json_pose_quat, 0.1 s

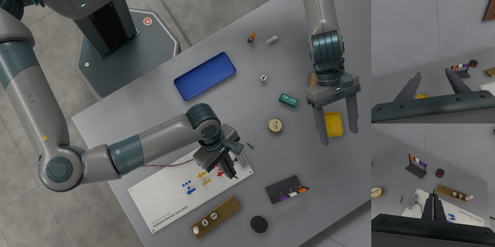R 757 -13 934, 61 -1 -79, 14 -98 12, 4. L 853 293 1003, 83 -22 -52, -26 -97 0, 80. Base. Camera 653 -109 1892, -10 8 -99, 61 80 0
{"right": {"position": [0.757, -0.013, 0.934], "rotation": [0.035, 0.942, 0.089, 0.321], "gripper": 0.004}, "left": {"position": [0.853, 0.293, 1.003], "rotation": [0.062, 0.863, -0.114, 0.488], "gripper": 0.080}, "base": [0.000, 0.000, 0.000]}

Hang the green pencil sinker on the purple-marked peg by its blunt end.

{"right": {"position": [0.797, 0.048, 0.920], "rotation": [0.009, 0.906, 0.059, 0.419]}, "base": [0.000, 0.000, -0.001]}
